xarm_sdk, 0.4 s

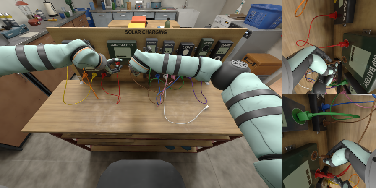R 615 62 193, 81 56 -17, -2 -26 -97, 0, tips 12 31 104, 13 50 105, 6 38 53. L 581 108 232, 70 -70 -13, 0 -17 98, 12, tips 13 -22 104, 13 -57 105, 5 -37 62. Base. Head 0 42. Camera 141 1 507, 65 0 -76, 0 -100 0
right.set_servo_cartesian([615.3, 62.4, 192.6, -99.8, -11.6, -53.4])
right.set_gripper_position(0)
right.move_thumb(12.5, 31.4, 104.1)
right.move_index(13.2, 49.6, 105.1)
right.move_middle(5.6, 38.3, 52.6)
left.set_servo_cartesian([581.2, 107.7, 232.0, 97.3, -6.9, 44.0])
left.set_gripper_position(131)
left.move_thumb(12.8, -21.6, 104.3)
left.move_index(13.0, -56.7, 105.4)
left.move_middle(5.2, -36.5, 62.5)
base.move(0.0, 0.0, 0.0)
head.move(0.0, 42.5)

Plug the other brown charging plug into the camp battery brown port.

right.set_servo_cartesian([624.7, 62.3, 190.4, -100.8, -10.3, -53.2])
right.move_thumb(15.9, 55.9, 91.8)
right.move_index(18.3, 24.7, 92.1)
right.move_middle(5.6, 38.4, 52.5)
left.set_servo_cartesian([591.8, 102.9, 226.1, 97.4, -6.9, 44.0])
left.set_gripper_position(126)
left.move_thumb(13.0, -22.0, 104.2)
left.move_index(12.9, -56.7, 105.4)
left.move_middle(5.1, -36.6, 62.6)
base.move(0.0, 0.2, 0.0)
